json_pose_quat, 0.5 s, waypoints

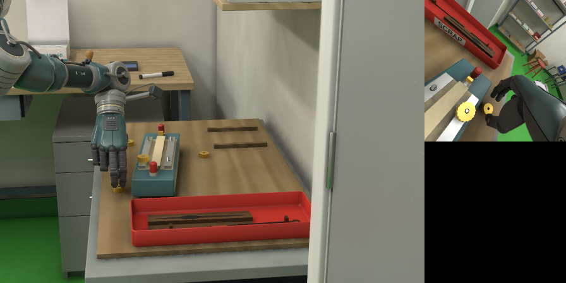R 369 -327 45, -1 0 -100, 0 -100 0, 34, tips 15 22 124, 23 72 125, 6 71 125, -10 40 66, -22 39 60. Base. Camera 415 -1785 623, 10 94 -32, 99 -11 0
{"arm": {"position": [0.369, -0.327, 0.045], "rotation": [0.000, 1.000, 0.001, -0.005], "gripper": 0.034, "thumb": [0.015, 0.022, 0.124], "index": [0.023, 0.072, 0.125], "middle": [0.006, 0.071, 0.125], "ring": [-0.010, 0.040, 0.066], "little": [-0.022, 0.039, 0.060]}, "base": [0.000, 0.000, 0.000]}

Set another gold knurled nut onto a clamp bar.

{"arm": {"position": [0.369, -0.325, 0.026], "ring": [-0.010, 0.040, 0.065], "little": [-0.021, 0.039, 0.059]}, "base": [0.000, 0.000, 0.001]}
